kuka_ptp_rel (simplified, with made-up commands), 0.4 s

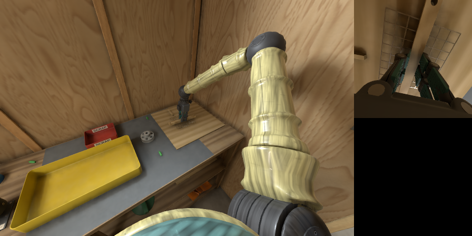R joints 129 44 15 93 -55 -48 -68, 758 -488 51, 1 2 -100, -100 9 -1, 21. Torso joints 683. Base. Head -31 39. Camera 125 -46 682, 66 -40 -63, -52 -85 0

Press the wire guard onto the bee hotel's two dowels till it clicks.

PTP_REL {A1 7.95, A2 0.28, A3 -0.64, A4 1.36, A5 1.92, A6 -6.08, A7 0.79}
GRIP(11.6)
